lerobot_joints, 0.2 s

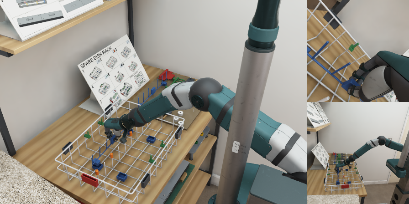R joints -79 66 70 -3 -11, 197 737 77, 15 17 -98, 4 98 17, 6, tips 15 34 124, 24 55 126, 6 57 125. Torso joints 751. Base. Camera -600 87 998, 71 40 -58, 49 -87 0
{"j1.pos": -78.8, "j2.pos": 65.9, "j3.pos": 69.5, "j4.pos": -3.0, "j5.pos": -10.6, "grip.pos": 7, "thumb_x.pos": 15.1, "thumb_y.pos": 34.3, "thumb_z.pos": 124.4, "index_x.pos": 24.4, "index_y.pos": 54.8, "index_z.pos": 125.9, "middle_x.pos": 6.4, "middle_y.pos": 56.6, "middle_z.pos": 125.3, "t1.pos": 751.5, "forward.pos": 0.0, "left.pos": 0.0, "turn_left.pos": 0.0}

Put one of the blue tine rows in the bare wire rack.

{"j1.pos": -78.8, "j2.pos": 66.0, "j3.pos": 69.7, "j4.pos": -3.5, "j5.pos": -10.6, "grip.pos": 0, "thumb_x.pos": 18.7, "thumb_y.pos": 55.3, "thumb_z.pos": 116.4, "index_x.pos": 21.4, "index_y.pos": 43.0, "index_z.pos": 121.1, "middle_x.pos": 5.7, "middle_y.pos": 48.2, "middle_z.pos": 121.3, "t1.pos": 751.5, "forward.pos": 0.0, "left.pos": 0.0, "turn_left.pos": 0.0}
